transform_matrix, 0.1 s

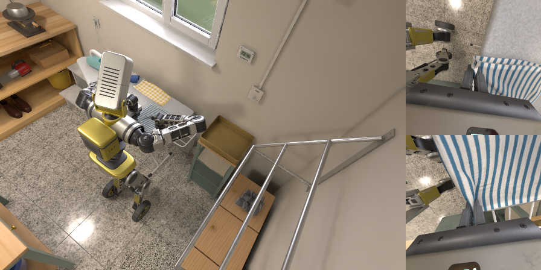R 290 -116 902, 3 0 -100, 100 -1 3, 6. L 292 118 903, 4 0 -100, 100 -1 4, 6. Base. Camera -404 -664 2195, 56 20 -80, 54 -82 18
right matrix: 0.010 0.999 0.033 0.290 1.000 -0.010 0.000 -0.116 0.000 0.033 -0.999 0.902; gripper: 0.006
left matrix: 0.006 0.999 0.037 0.292 1.000 -0.006 -0.003 0.118 -0.003 0.037 -0.999 0.903; gripper: 0.006
base: 0.000 0.000 0.000

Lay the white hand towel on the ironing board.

right matrix: 0.010 0.999 0.031 0.290 1.000 -0.010 0.000 -0.116 0.000 0.031 -1.000 0.902; gripper: 0.019
left matrix: 0.006 0.999 0.034 0.292 1.000 -0.006 -0.003 0.118 -0.003 0.034 -0.999 0.903; gripper: 0.019
